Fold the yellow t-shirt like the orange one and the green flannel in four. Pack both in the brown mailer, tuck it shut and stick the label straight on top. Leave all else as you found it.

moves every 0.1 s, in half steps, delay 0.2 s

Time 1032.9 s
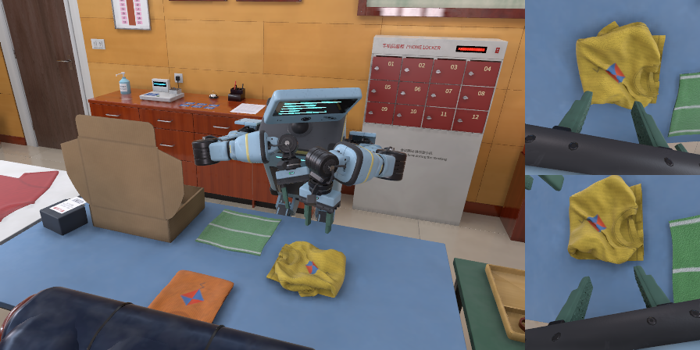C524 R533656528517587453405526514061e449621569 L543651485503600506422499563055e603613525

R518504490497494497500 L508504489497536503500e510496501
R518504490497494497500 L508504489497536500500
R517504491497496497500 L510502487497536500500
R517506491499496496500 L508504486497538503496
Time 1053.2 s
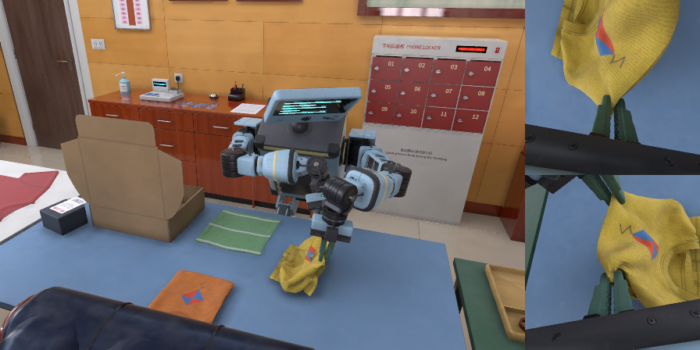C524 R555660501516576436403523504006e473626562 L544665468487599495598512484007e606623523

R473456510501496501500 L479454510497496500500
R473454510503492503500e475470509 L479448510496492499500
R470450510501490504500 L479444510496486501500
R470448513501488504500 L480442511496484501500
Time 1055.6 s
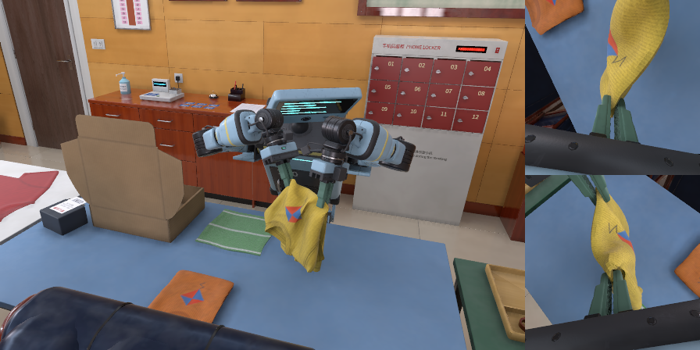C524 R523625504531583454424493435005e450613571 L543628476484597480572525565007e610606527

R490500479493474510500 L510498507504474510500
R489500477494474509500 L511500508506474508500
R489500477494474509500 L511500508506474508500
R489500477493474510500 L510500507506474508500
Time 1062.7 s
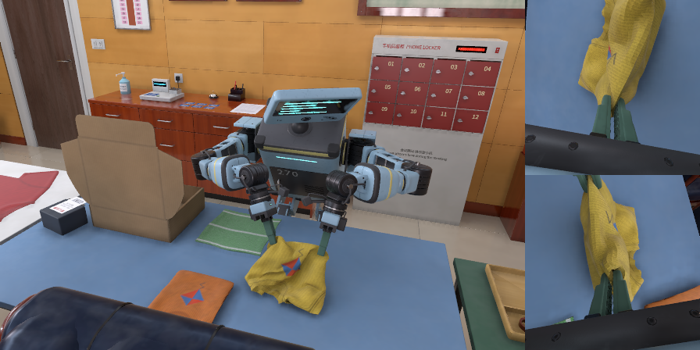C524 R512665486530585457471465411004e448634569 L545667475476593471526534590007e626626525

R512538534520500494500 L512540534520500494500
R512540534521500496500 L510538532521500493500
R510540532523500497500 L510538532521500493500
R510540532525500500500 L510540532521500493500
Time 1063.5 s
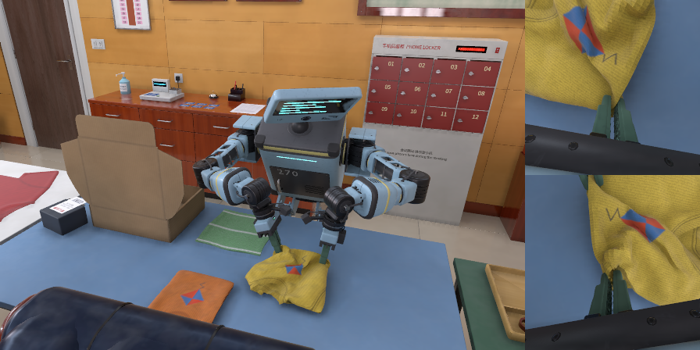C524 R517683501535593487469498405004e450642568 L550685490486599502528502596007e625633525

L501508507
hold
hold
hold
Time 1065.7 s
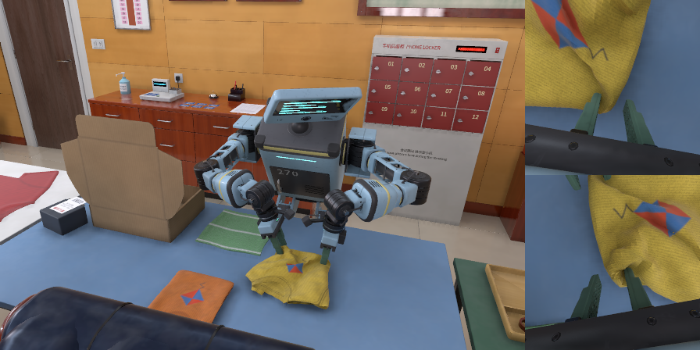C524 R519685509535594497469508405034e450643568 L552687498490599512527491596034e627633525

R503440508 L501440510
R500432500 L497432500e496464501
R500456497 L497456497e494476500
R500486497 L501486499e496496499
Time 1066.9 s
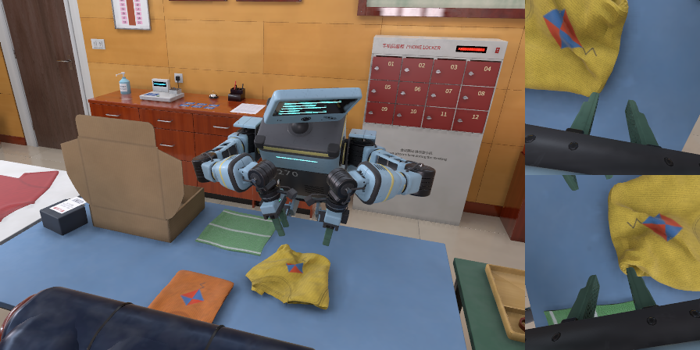C524 R520670512534594496468508406042e449636568 L554672501490599511527492596040e629627526

R471478458492522511507 L494466432484486504508
R473478459490522513500 L495468434484484502500
R473478459489522511507e511468497 L495470436484484502507
R470478459489522511500 L494468435484486502500
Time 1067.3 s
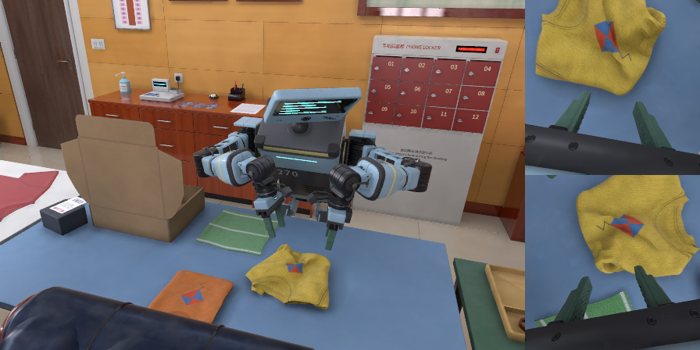C524 R514665503525596485452498412062e450631568 L552664486487599499516503599063e625623526

R473478462490522510500 L495470439484486502500
R483490477494514506500 L497484463490492501500
R494494492 L500494486
hold
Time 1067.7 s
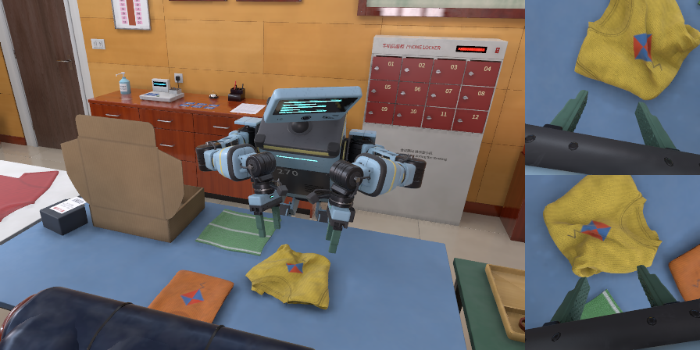C524 R508660494514596474439488422069e453625567 L551658472486598487505514599070e619619525

hold
R493504487500510497496 L490504487501486507496
R483506472500522492491 L480508472503474514492
R480510466500526489500 L476510468506472517500
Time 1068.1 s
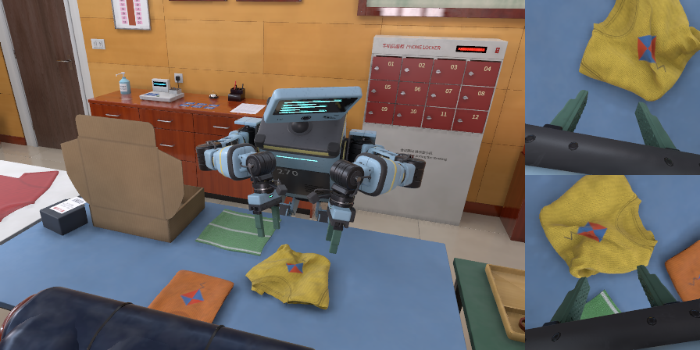C524 R507660494513596474438488422069e453624567 L551658472486598486504515599070e619619525

R480510469499524490496 L474510472506472517495
R481512473499524490500 L474514475506470517500
R483514475499526490495 L476518476504470516496
R484516476499526490500 L476518479503472517500
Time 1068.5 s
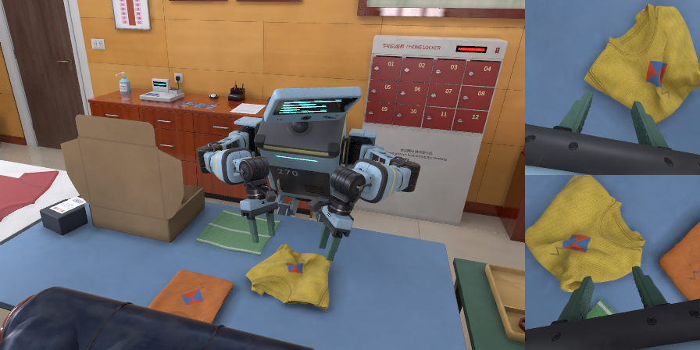C524 R503662487515594471424493435056e454626567 L545660465477596486480509598057e615622524

R487516476499526490496 L477520480503472517495
R487518479497526492500 L479520482502472516500
R489520480496524493496e493506501 L479522485500470514496e499510499
R487522482493524496500 L479526487497468511500e507508501
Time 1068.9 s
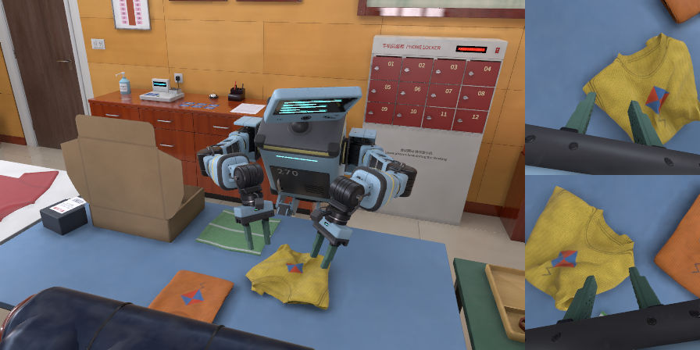C524 R500666481516593466411499454047e454630566 L540665460468593482456502590048e612627523

R489522483490526496496 L480528489493468510496
R491528483489526497500 L479532490492468509500
R491530483489524497496 L477536492493468507496
R491532486491524497500 L477542494494470509500
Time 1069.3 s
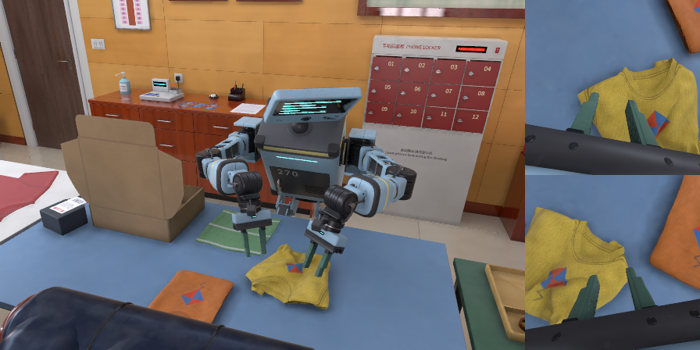C524 R497672477512590457404499473039e452632567 L535671458467590470435501576040e613629523

R493532490491524497500 L480540497494472509500
R497520494493514499500 L487524499496482504500
L494506500499494501500
hold
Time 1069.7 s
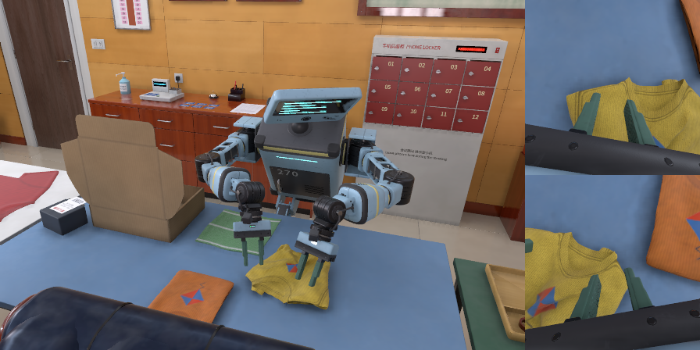C524 R496677475506587451401500487035e451636567 L531679457469587461422500563036e612632522

hold
hold
hold
R497510497 L500512494
R496522496 L497522489
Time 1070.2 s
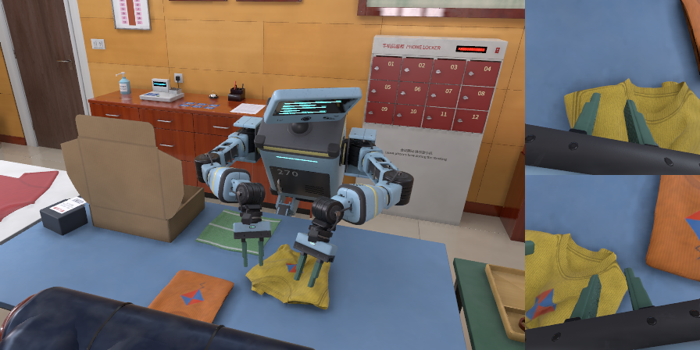C524 R496678475506586450401500488035e451636567 L531679457469587461421500562036e611633522

R496530493 L494528486
R496526493500502500500 L493526484
R496526493 L493526487
R496526493 L493524487
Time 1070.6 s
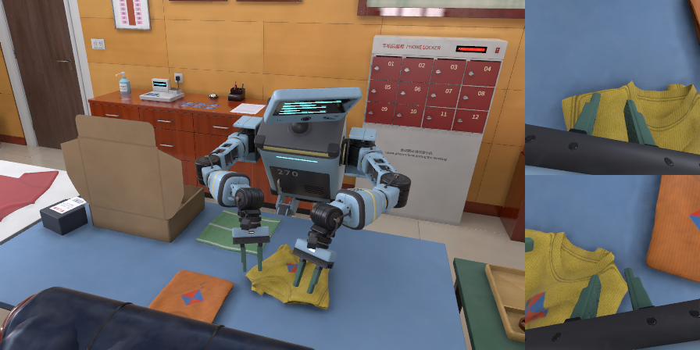C524 R495682474506587450401500488035e451638567 L530684455469587461421500562036e609635522

R494526494 L494524486e486506500
R497524494 L494524486
R497516497 L497514492
hold
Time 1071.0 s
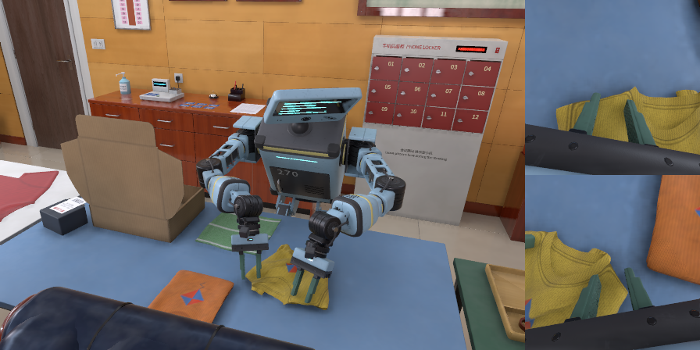C524 R494688473506587450401500488035e452641567 L528689452469587461422500562036e606637522

hold
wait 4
L500498500
hold
hold
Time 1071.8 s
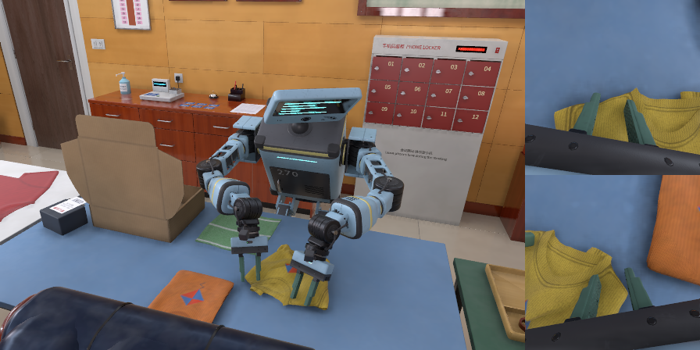C524 R494689472506587450401500488035e452643567 L528690451469587461422500562036e604638522

hold
L500502500
R500504497 L499504499
L499506499
R501506499 L497504497
R501504499 L497504497
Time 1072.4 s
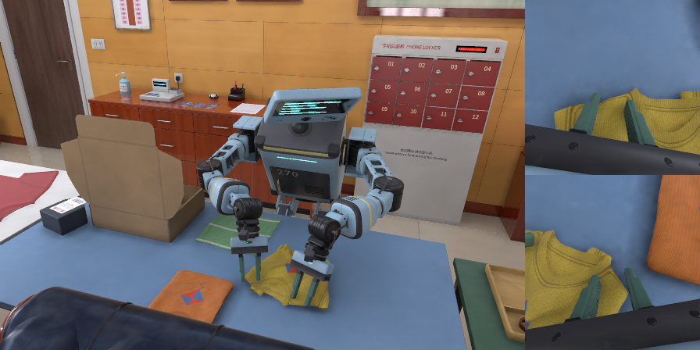C524 R494690472506587450401500488035e453643567 L528691451469587461422500562036e604638522

R501504496 L499506499
R501504496 L499506499
L499506496
R499504499500500500495 L497506497500498500491
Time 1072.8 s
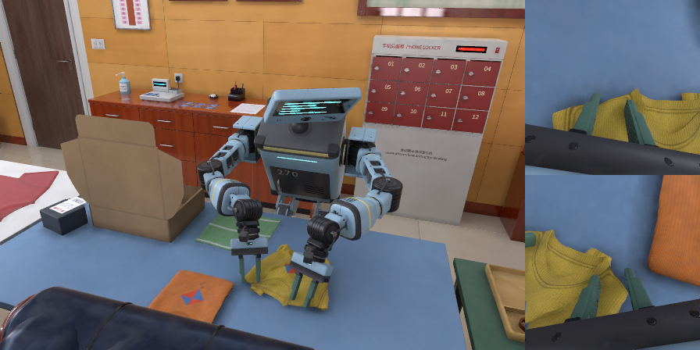C524 R494690472506587450401500488035e453643567 L527691451469587461422500562036e603639522

L499506499
R499504499
L501506499500500500503
R499506499501500501493 L500508497500500500496
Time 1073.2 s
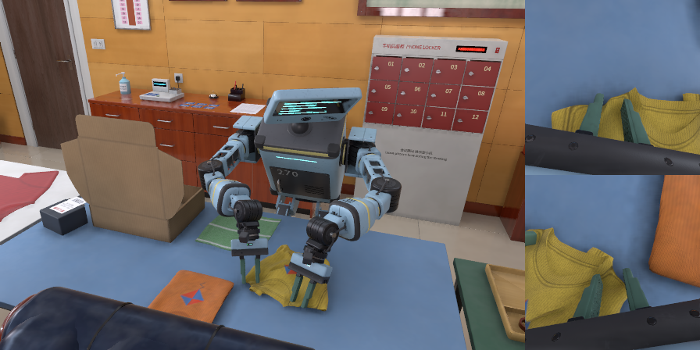C524 R494691471506586450401500488030e453643567 L527692450469586460421500561027e603639522

hold
R499504499500500500500
hold
R497506497500500500491 L501508499500500497493
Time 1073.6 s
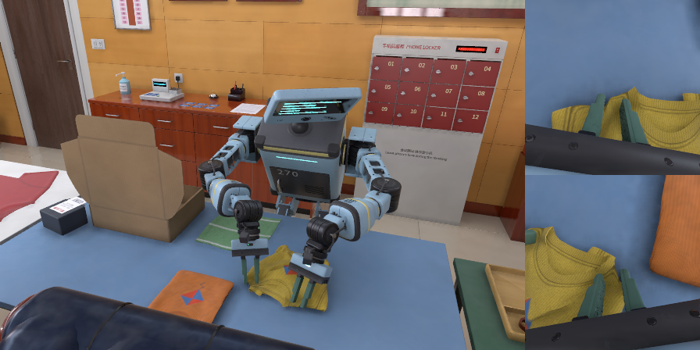C524 R494691471506587450401500488023e454643567 L527692450469586460421500562023e602639522

hold
R499506499501500501503 L503508497
R499508499
R499508499501500501491 L503508497500500500494
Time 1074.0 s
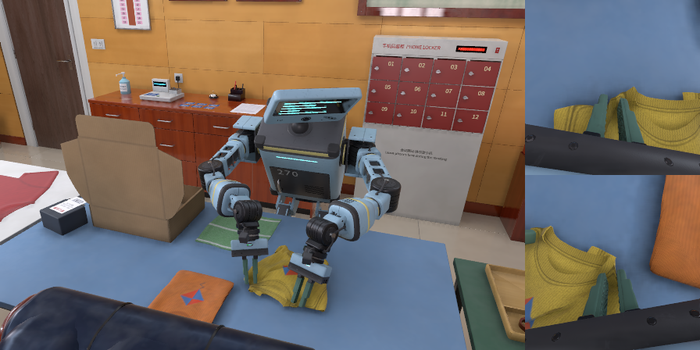C524 R494691471507586450401501488014e454644567 L527692450469586460421500562016e602639522

R499506499501500501491
L503510497
R496508499500502500504
hold
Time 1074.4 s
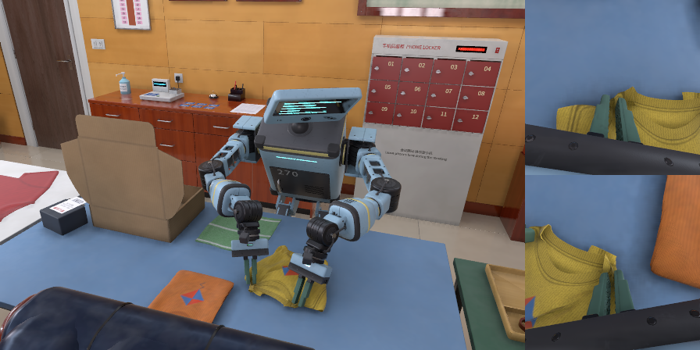C524 R494691471507587450401500487008e454644566 L527692450469586460421500562011e602639522

R499508499501500501500
R499508499501500501494 L503510497501500499495
R499508499501500501494 L503510497501500499495
R497508500501500501494
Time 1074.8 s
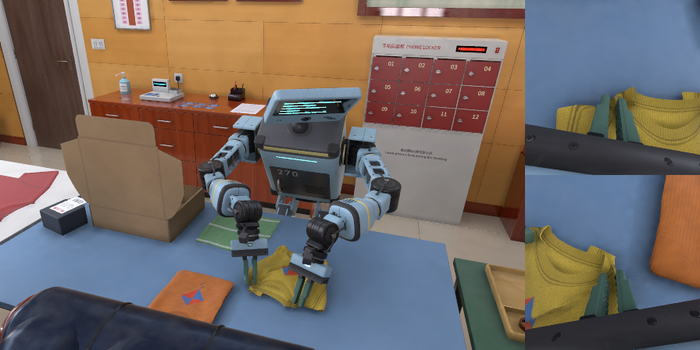C524 R494691471507586450401501488012e454644566 L527692450469586460421500562011e602639522

hold
R496510499
L503510497500498497490
hold
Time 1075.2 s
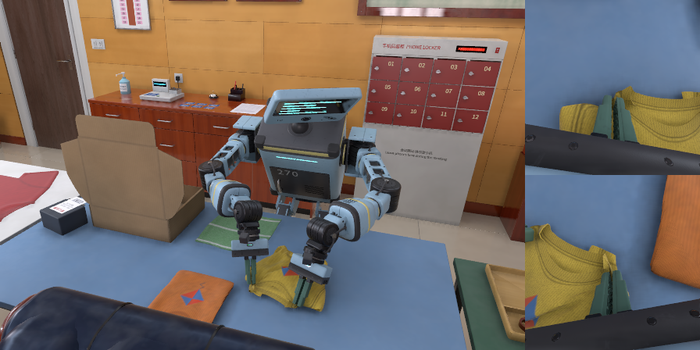C524 R494691471507586450401501488003e454644566 L527692450468586460422500562006e602639522

L503508497501500499500
hold
L503510497
hold
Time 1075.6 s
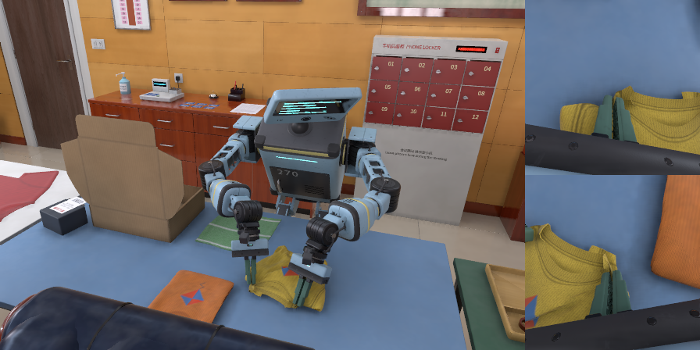C524 R494691471507586450401501488003e454644566 L527692450469586460421500562005e602639522

hold
hold
hold
hold
hold
hold
hold
hold
hold
hold
R496510499
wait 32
R499490499501512501500 L506490500501510499500
R503470500501522501500 L510470504501520499500
R508456500500524503500 L511456506500522500500
R509452503500522503500 L511452508500522500500
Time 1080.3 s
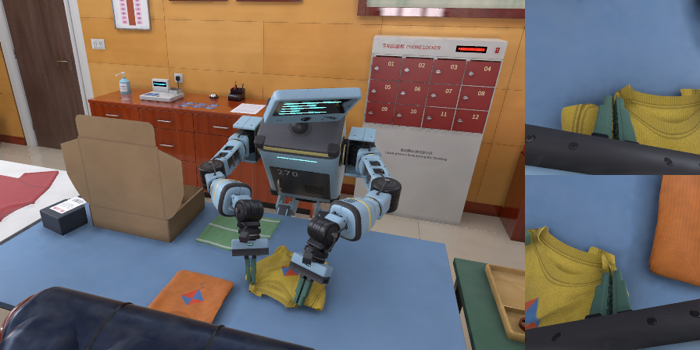C524 R494689471504587450400501493003e455643566 L527690450467587462425500566004e603639522

R509454503500516500500 L511452511500516500500
R510458504 L513456513
R513456507501500499500 L514456514501500501500
R514456508501496499500e500472500 L516456515501496501500e523472503
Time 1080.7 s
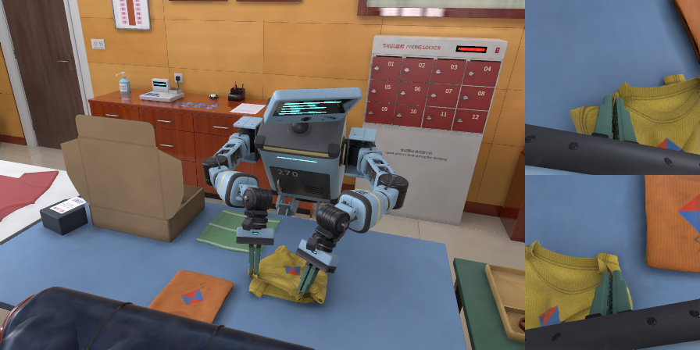C524 R497678471496587450400500507003e458636565 L530679453462587467434500575004e608635522

R516456510501494499500 L516460518503494500500
R513458510500494497500 L516460518501494501500
R514458511500494497500 L517460520501496501500
R514458514500494497500 L519458521501496501500
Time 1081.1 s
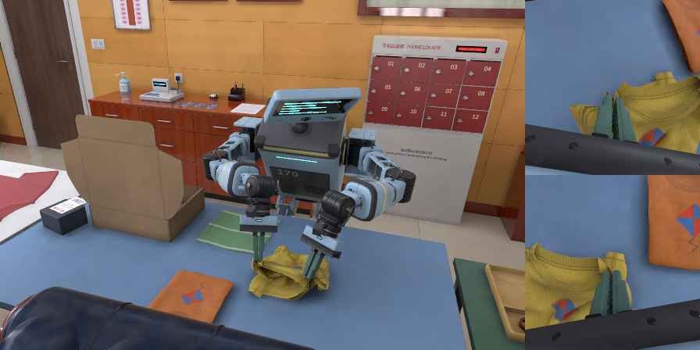C524 R500669473499587451400501504003e458632564 L533671456463587467431499573004e612630522

R516458515499492499500 L517460523501494501500
R514458514500494500500 L517460523501494501500
R517458514501494499500 L519462524503494500500
R518460515500494497500 L520460522504494501500
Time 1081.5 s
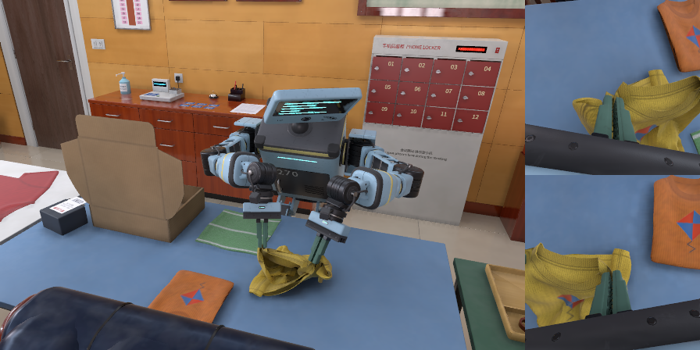C524 R503660476503587450400503499003e457628565 L537662460463586465428497570004e618627524

R517460517500494497500 L517460523503494503500e524476510
R517460517 L517462523501494501500
R517460517501500496500 L519462524501494501500
R517462517e501476504 L520462522504494501500
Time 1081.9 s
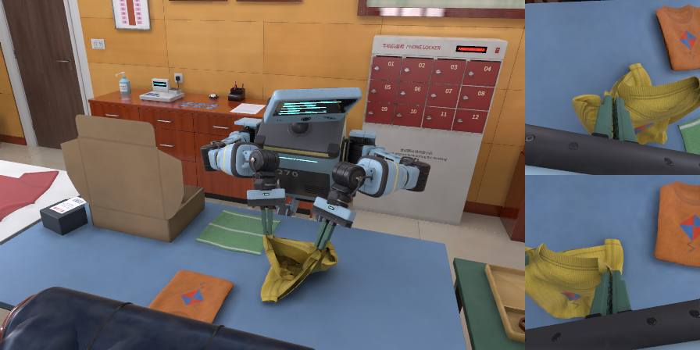C524 R506651479506587451400504495003e457624566 L541653465464587465425495566004e624622525

R519464518501502496500e504472501 L519462524504496501500
R520464520503502497500 L520462525504496501500e518482510
R521462521503502497500 L520462525503494503500e520476511
R520462522501504496500 L520462525504494504500
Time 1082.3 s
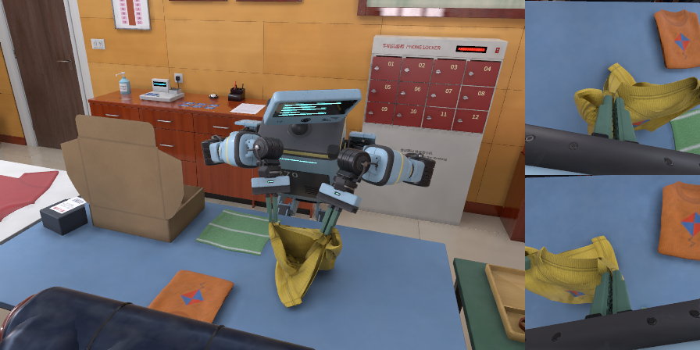C524 R510643483508587452400507496003e458619566 L545644470464587466422493563004e628619527

R519466521501504496500 L520466525506494503500
R517464520501502496500 L519464524504494501500
R519462521501502496500 L519462524504494501500
R520462522501504496500 L519462524504494501500
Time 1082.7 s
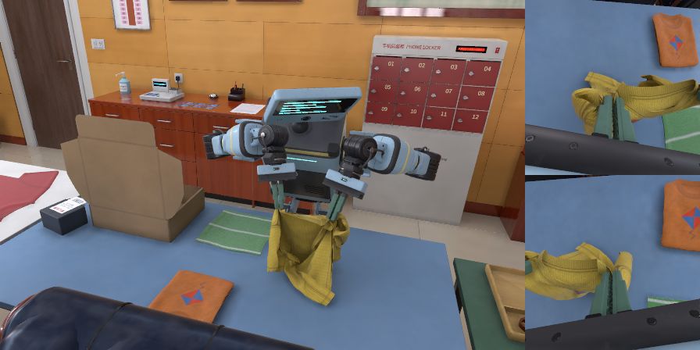C524 R515634488510587452401510498003e460614567 L550636476464587467420490559004e632615530

R520462520503504497500 L520460522503494503500
R519462518504502496500 L519462521506496503500
R517460517503502494500 L519460518506496503500
R514460517503504494500 L516458518506496503500
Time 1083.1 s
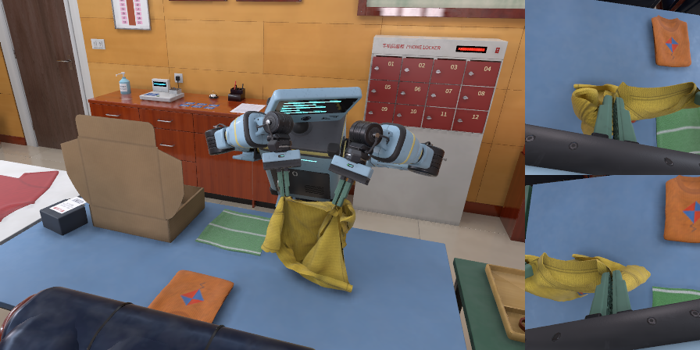C524 R519626493511588454401513501003e462609567 L554627481464588467417487555004e635612532

R517460517503504494500 L516458518507496501500
R517460517504504496500 L516458518509496503500
R516460515504504496500 L516458515506496503500e503476511
R514460514503502494500 L516460515506496503500
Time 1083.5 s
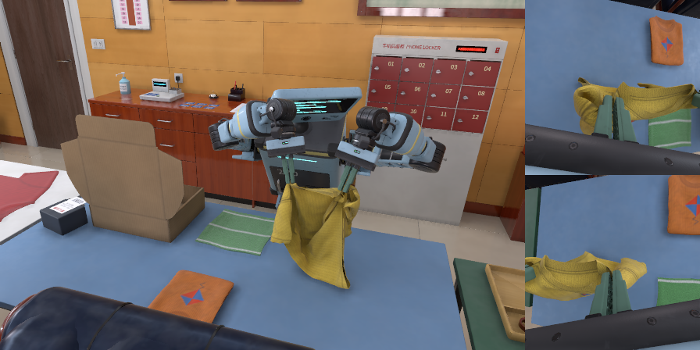C524 R523617496514588455402517504003e465605568 L558618485464588471416483551004e636608533

R509476508501502496500 L509474511
hold
L499500499
R500500500
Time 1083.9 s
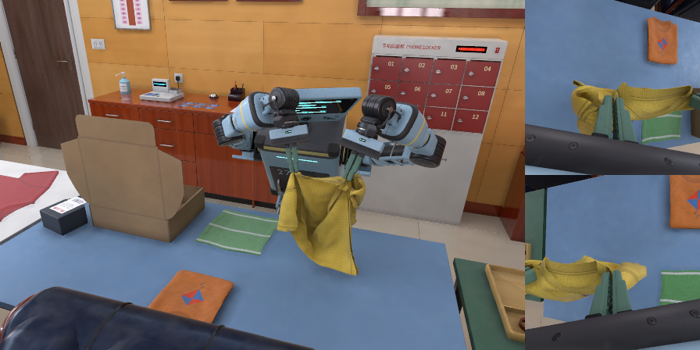C524 R525610499515589457402520506003e469601569 L561611488463589473415480549004e637604535

hold
hold
hold
hold
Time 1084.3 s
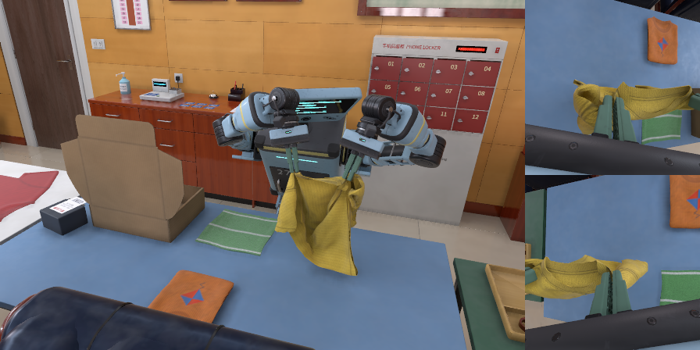C524 R525610499515589457402520506003e469601569 L560611487463589473415480549004e637604535

hold
hold
hold
hold
